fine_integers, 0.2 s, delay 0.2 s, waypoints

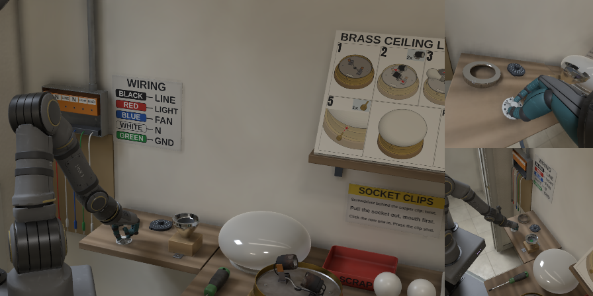R 275 358 17, -7 38 -92, 98 18 0, 5, tips 13 27 104, 13 52 105, 5 37 62. Base. Camera 89 -1191 800, 27 91 -32, 96 -27 3
27485,35836,1695,-17946,-21598,-3634,505,1314,2701,10444,1307,5238,10525,546,3693,6218,0,0,0

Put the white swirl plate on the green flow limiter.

27485,35836,1695,-17845,-21684,-3708,0,1301,3267,10269,1394,4670,10354,546,3694,5918,38,-33,-1
